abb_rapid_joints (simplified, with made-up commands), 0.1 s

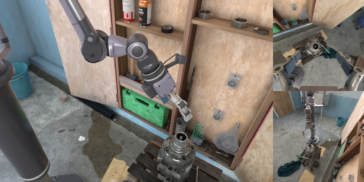R joints 9 47 159 0 60 150, 540 -88 777, 49 -8 -87, 29 -92 25, 106. Camera 364 -499 1197, 10 77 -63, 99 -14 0
MoveAbsJ [9.3,47.0,159.3,0.0,60.5,149.8], v10, fine, tool0;
g_MoveTo 105.5;

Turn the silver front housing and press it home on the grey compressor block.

Stop;
